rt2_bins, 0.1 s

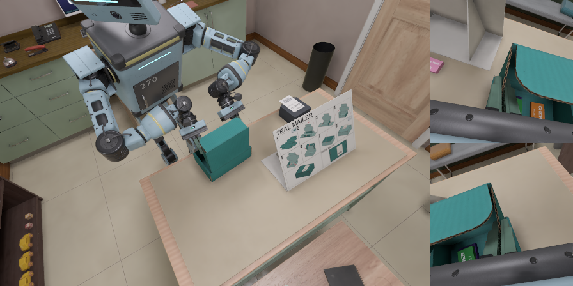R 528 -86 183, 73 -20 -66, -28 -96 -2, 2. L 565 115 182, 75 -7 -66, -10 -99 0, 2. Base. Camera 995 -343 917, -50 35 -79, 67 74 -10

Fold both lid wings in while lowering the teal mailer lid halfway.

0 123 129 125 125 114 127 248 123 129 125 125 114 128 248 128 128 128
